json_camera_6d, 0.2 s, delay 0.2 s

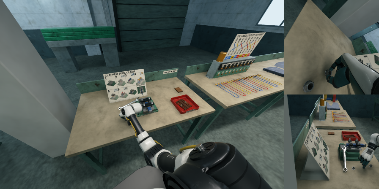R -141 209 822, 5 59 81, -98 -14 16, 6, tips 15 31 124, 16 60 126, 7 44 68, -10 40 61, -21 40 54. Base. Camera 1568, 0 -76 -65
{"arm": {"position": [-0.141, 0.209, 0.822], "rotation": [-0.206, 0.798, -0.566, -0.977, -0.137, 0.162], "gripper": 0.006, "thumb": [0.015, 0.031, 0.124], "index": [0.016, 0.060, 0.126], "middle": [0.007, 0.044, 0.068], "ring": [-0.010, 0.040, 0.061], "little": [-0.021, 0.040, 0.054]}, "base": [0.000, 0.000, 0.000]}

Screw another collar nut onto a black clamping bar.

{"arm": {"position": [-0.121, 0.141, 0.784], "rotation": [-0.234, 0.794, -0.561, -0.970, -0.154, 0.186], "gripper": 0.000, "thumb": [0.016, 0.047, 0.119], "index": [0.018, 0.045, 0.120], "middle": [0.007, 0.044, 0.064], "ring": [-0.010, 0.041, 0.057], "little": [-0.021, 0.041, 0.052]}, "base": [0.000, 0.000, 0.000]}
